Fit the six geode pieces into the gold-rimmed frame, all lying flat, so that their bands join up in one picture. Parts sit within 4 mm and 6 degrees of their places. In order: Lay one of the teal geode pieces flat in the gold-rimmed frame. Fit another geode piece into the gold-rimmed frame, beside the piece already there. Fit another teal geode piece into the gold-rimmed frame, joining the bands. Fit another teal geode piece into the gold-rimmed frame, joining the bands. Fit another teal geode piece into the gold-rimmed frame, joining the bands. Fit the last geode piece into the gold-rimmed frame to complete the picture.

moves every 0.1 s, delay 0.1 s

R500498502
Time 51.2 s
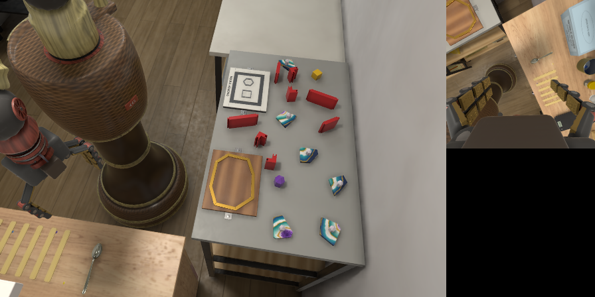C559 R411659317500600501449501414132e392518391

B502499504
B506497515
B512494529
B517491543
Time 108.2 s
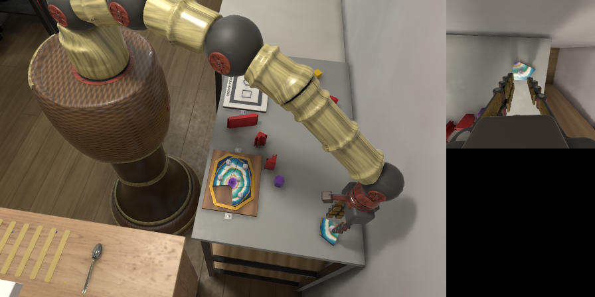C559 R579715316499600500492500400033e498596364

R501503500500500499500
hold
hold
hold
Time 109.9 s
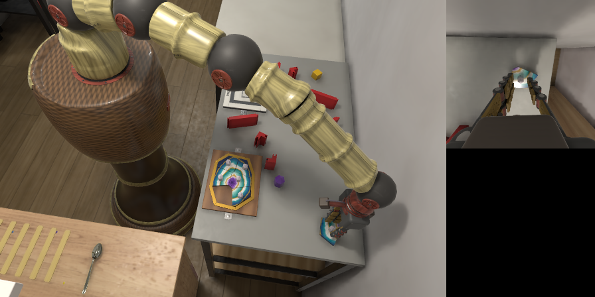C559 R580725315499600500492500400033e500606363

R498503502
R498500502
hold
hold
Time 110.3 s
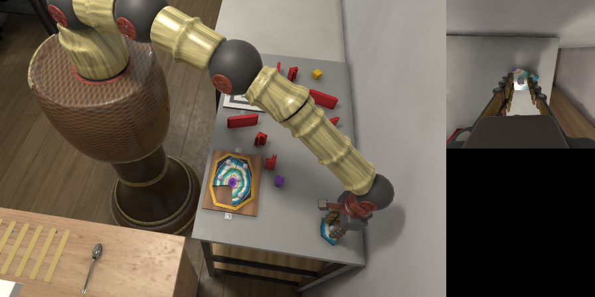C559 R580728315499600500492500400033e500609363

hold
hold
hold
hold
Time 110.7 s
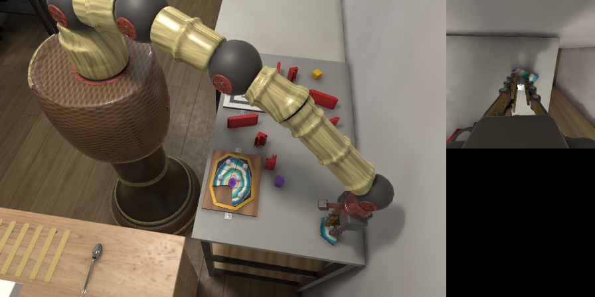C559 R580728315499600500492500400015e500609363

R498493501
R498488501
R498476501
R496467503
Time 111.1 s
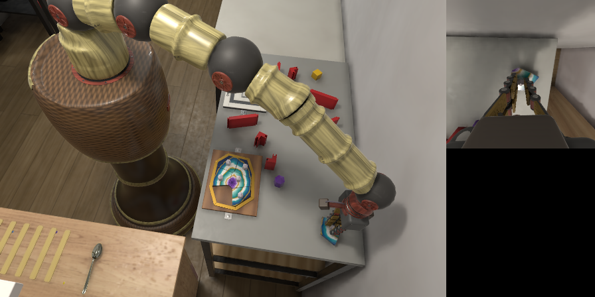C559 R580725315499600500492500400015e500607363

R492462504499499499500
R484467507500498500500
R473478510500496501500
R464489513500494501500
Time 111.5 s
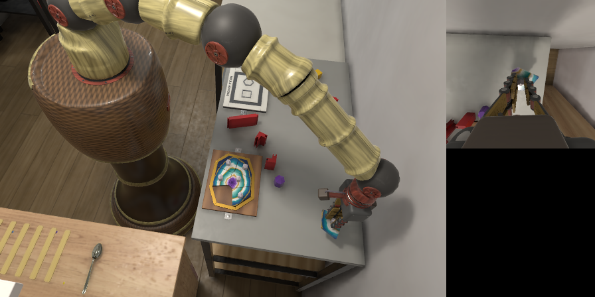C559 R576712317500600500494500400015e497591364

R454497517501492501500
R449497518501491500500
R447497519500491500500
R446497519500491501500
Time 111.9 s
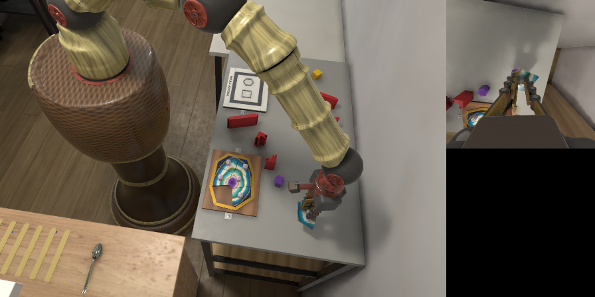C559 R553710325501600499507499400015e487569367

R446498520501490502500
R447499519501490501500
R447499519500491501500
R446498519500491501500
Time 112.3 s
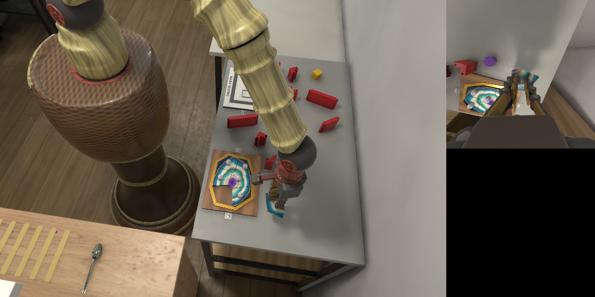C559 R533711332501600500520500402015e480560368

R447498520500491501500
R447498519501491501500
R450498518501491501500
R455499516500492501500
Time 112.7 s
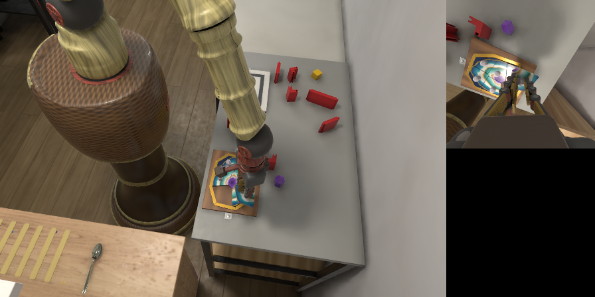C559 R508710340500600500534500406015e468549371

R464503513500494501500
R473507510500495501500
R485512506
R493518504500499500500
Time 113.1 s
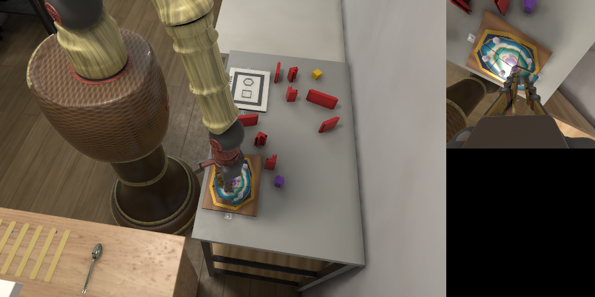C559 R497713344500600500541500409015e464547371

R497519502
R499515500
R498509501
R498504501
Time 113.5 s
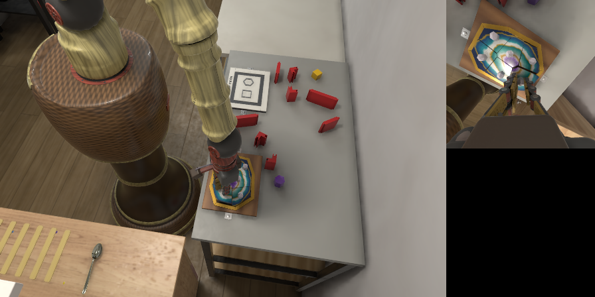C559 R496721344500600500541500409015e467554368

hold
hold
hold
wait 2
R500499501
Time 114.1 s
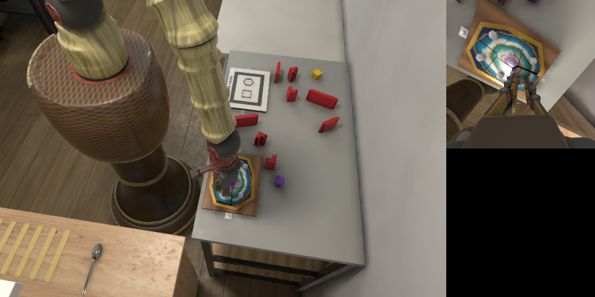C559 R496722345500600500541500409015e467554368

hold
hold
hold
R499499500
R500501500
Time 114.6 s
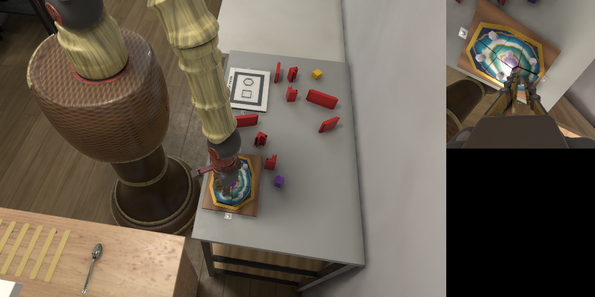C559 R496722344500600500541500409015e468554368

R500502500
R500502501
R500502502
R500502503
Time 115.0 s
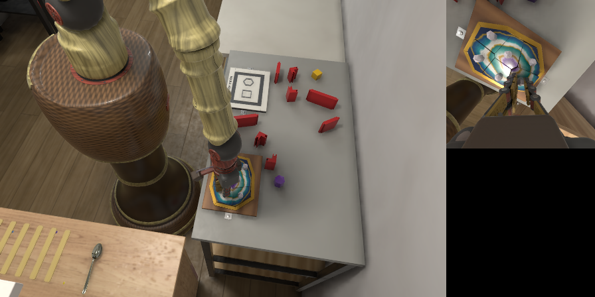C559 R496723344500600500541500409015e468555367

R500502503
R499502502
R499502500
R498502500500500500518
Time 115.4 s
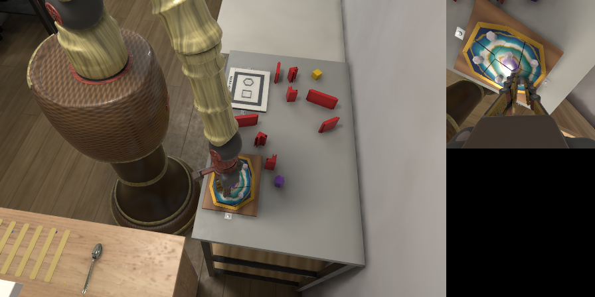C559 R496725345500600500541500409015e469557367

hold
R499499501
hold
hold
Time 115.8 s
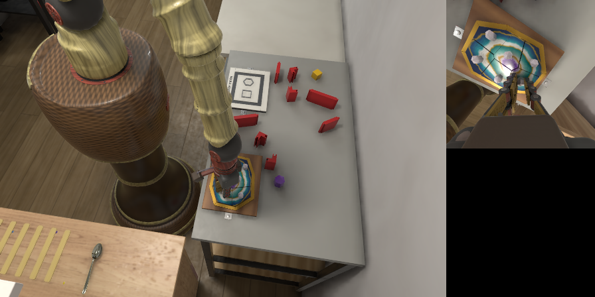C559 R496726345500600500541500409021e469558367

hold
hold
hold
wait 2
R499495501
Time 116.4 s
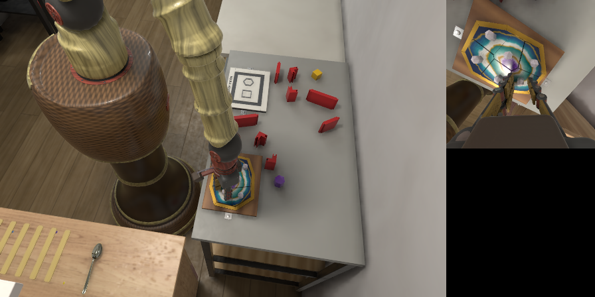C559 R496726345500600500541500409033e469558367

R499490501500500500540
R499477501500500500540
R498465501500500500540
R499453501500500500540
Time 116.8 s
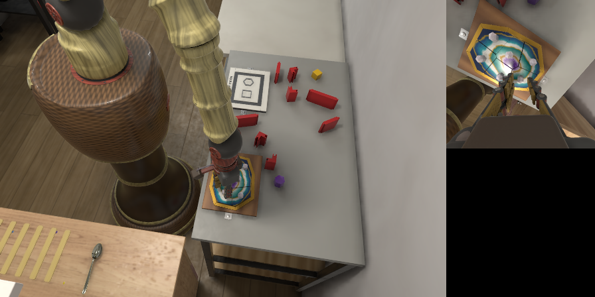C559 R497717345500600500541500409033e466551369

R498449501500500500540
R500452500500500500540
R499460501500500501535
R500473501
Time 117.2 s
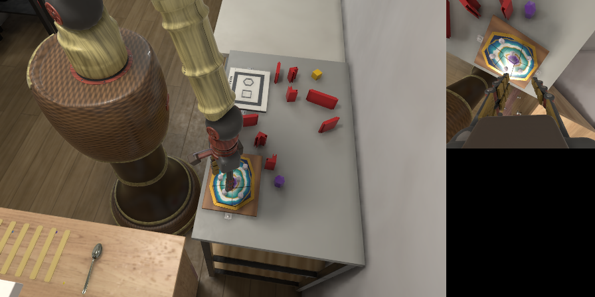C559 R496700345500600500541500409058e459539375

R500486501
R499495501
hold
hold
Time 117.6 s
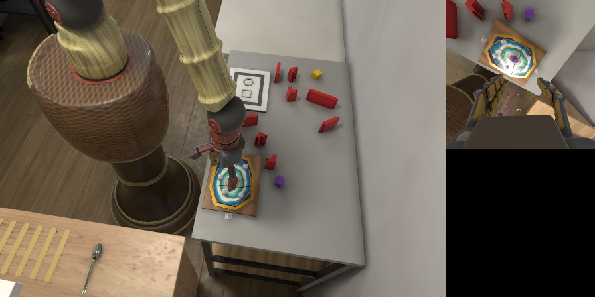C559 R497695345499600500541500409080e456534378

hold
hold
hold
hold
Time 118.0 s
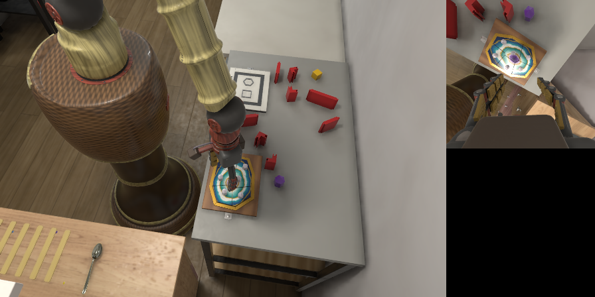C559 R496695345499600500541500409080e456534378

hold
hold
hold
hold
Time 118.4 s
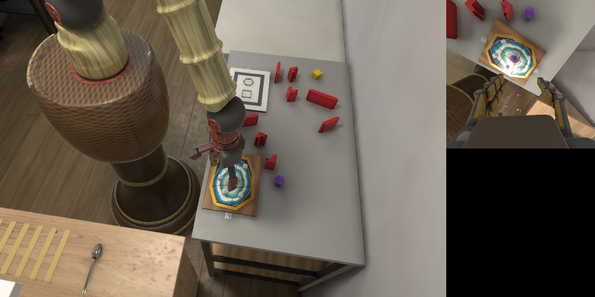C559 R496695345499600500541500409080e456534378

done
